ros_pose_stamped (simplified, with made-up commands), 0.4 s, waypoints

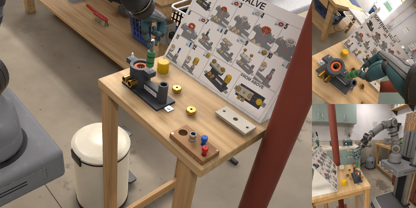R 515 31 180, 0 0 -100, 100 -1 0, 1, tips 13 31 104, 13 51 105, 6 38 53. Base. Camera -52 -610 644, 54 57 -62, 77 -64 7
pose: {position: {x: 0.5154, y: 0.0311, z: 0.1804}, orientation: {x: -0.710, y: -0.704, z: 0.003, w: 0.000}}
gripper: {position: 0.0010}
thumb: {thumb_x: 0.0131, thumb_y: 0.0305, thumb_z: 0.1041}
index: {index_x: 0.0130, index_y: 0.0506, index_z: 0.1052}
middle: {middle_x: 0.0056, middle_y: 0.0375, middle_z: 0.0534}
base: {forward: 0.0000, left: 0.0000, turn_left: 0.000}

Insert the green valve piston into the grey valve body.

pose: {position: {x: 0.5262, y: 0.0879, z: 0.1689}, orientation: {x: -0.710, y: -0.704, z: 0.001, w: 0.001}}
gripper: {position: 0.0000}
thumb: {thumb_x: 0.0138, thumb_y: 0.0375, thumb_z: 0.1019}
index: {index_x: 0.0142, index_y: 0.0431, index_z: 0.1030}
middle: {middle_x: 0.0055, middle_y: 0.0376, middle_z: 0.0532}
